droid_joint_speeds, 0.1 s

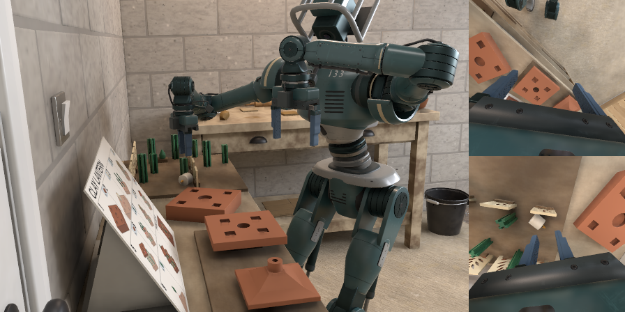R joints 52 59 -40 114 78 -112 53, 410 -308 134, 1 0 -100, 16 99 0, 33. L joints 111 43 -92 110 -71 97 -112, 404 159 246, 0 0 -100, 0 100 0, 110. Torso joints 392. Base. Camera 1225 907 479, -62 -74 -24, -76 65 -3

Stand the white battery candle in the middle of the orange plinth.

[0.02, -0.07, -0.08, -0.16, 0.00, -0.07, -0.24, 0.57, 0.00, -0.01, 0.00, 0.00, 0.00, 0.00, 0.00, 0.00, 0.000, 0.000, 0.000, 0.00]
